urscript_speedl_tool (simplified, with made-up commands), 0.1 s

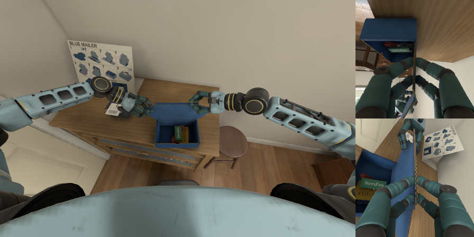R 71 395 325, -78 50 38, 1 -59 81, 0, tips 19 -5 129, 19 8 131, -19 6 130, -19 -6 131. L -138 475 342, 75 66 -2, 1 3 100, 0, tips 19 6 130, 19 -7 131, -19 -7 130, -19 6 130. Base. Head 0 58. Camera 1427, 0 85 53, 100 0 0

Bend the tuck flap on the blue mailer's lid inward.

right: speedl(in_tool([0.003, -0.056, 0.005, -0.90, 0.04, -1.11]), a=5)
right: rq_move(255)
right: set_thumb([0.000, 0.000, 0.000])
right: set_index([0.000, 0.000, 0.000])
right: set_middle([0.000, 0.000, 0.000])
right: set_ring([0.000, 0.000, 0.000])
left: speedl(in_tool([0.002, 0.003, 0.000, 0.00, 0.00, 0.00]), a=5)
left: rq_move(255)
left: set_thumb([0.000, 0.000, 0.000])
left: set_index([0.000, 0.000, 0.000])
left: set_middle([0.000, 0.000, 0.000])
left: set_ring([0.000, 0.000, 0.000])
set_base([0.000, 0.000, 0.00])
set_head([0.00, 0.00])
